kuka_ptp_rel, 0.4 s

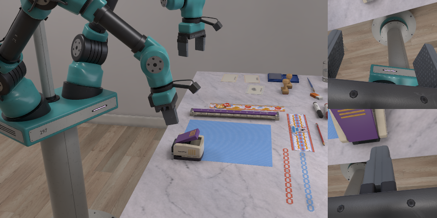R joints -20 46 95 -29 36 12, 698 -53 934, 21 11 -97, 48 -88 0, 0. L joints -12 21 107 -23 59 26, 562 245 1073, 0 0 -100, 0 -100 0, 94. Camera 1366 -881 1412, -60 71 -38, 77 63 -3

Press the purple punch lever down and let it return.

R: PTP_REL {A1 -0.47, A2 0.70, A3 -0.10, A4 -2.04, A5 -3.09, A6 2.46}
R: GRIP(0.3)
